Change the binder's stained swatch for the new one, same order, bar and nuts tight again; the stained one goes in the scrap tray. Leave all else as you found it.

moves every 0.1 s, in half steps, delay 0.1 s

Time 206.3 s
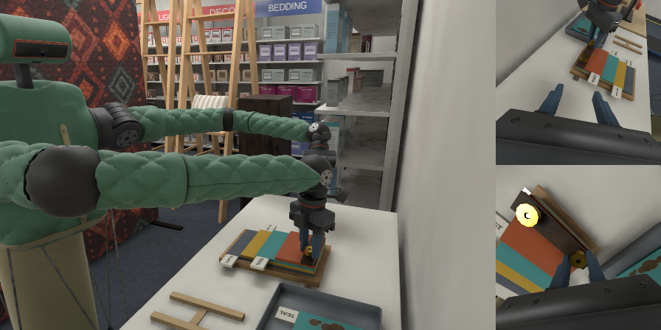C518 R538617427500600500539500408029e426541367 L557596492489562422401500514055e471560623

R496496499500610500500
R496496499500612500500
R496496499500612500500
R496496499500610500500
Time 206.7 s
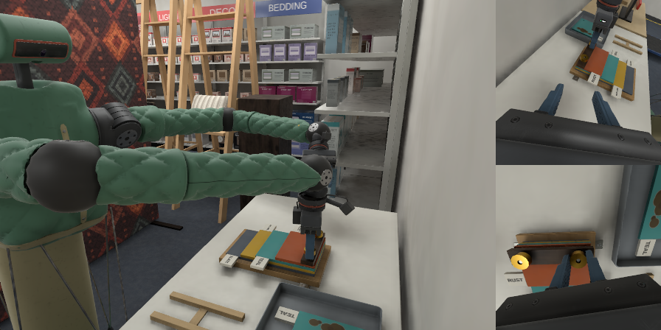C518 R538617427500600500459500409029e426539367 L557596492489562422401500514055e471560623

R496496499500610500500
R496496499500610500500e512498526
R496496499500610500500
R496496499500610500500
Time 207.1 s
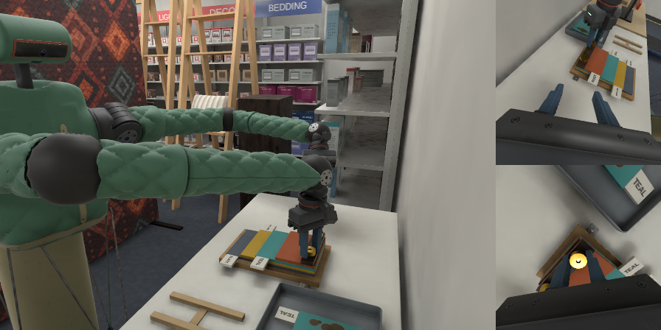C518 R538617427500600500406500467029e427536368 L557596492489562422401500514055e471560623

R496496499500612500500
R496496499500596500500
R496496499500566500500
R496496499500538500512
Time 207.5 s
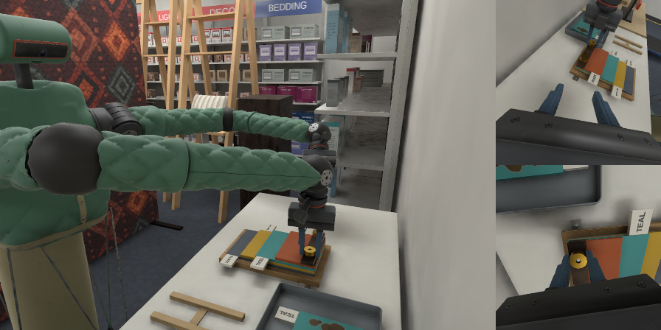C518 R538617427500600500408500539029e427533369 L557596492489562422401500514055e471560623

R496496499500516500500
hold
hold
R498496501500484500500
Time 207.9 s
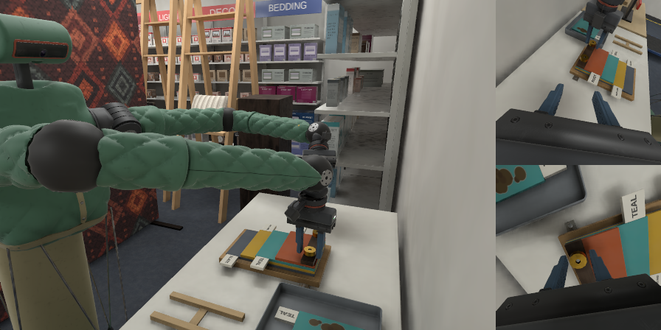C518 R537617427500600500413500550041e427533369 L557596492489562422401500514055e471560623

R498496501500458500500
R498498501500430500500
R496498499502408499500
R496498499502392499500
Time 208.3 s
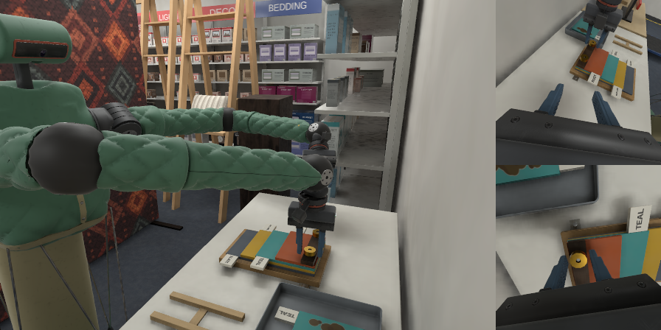C518 R538617427500600500401500515041e427535369 L557596492489562422401500514055e471560623

R498496499499388498500
R498496501499390498500
R496496499500390500500
R496496499500388500500
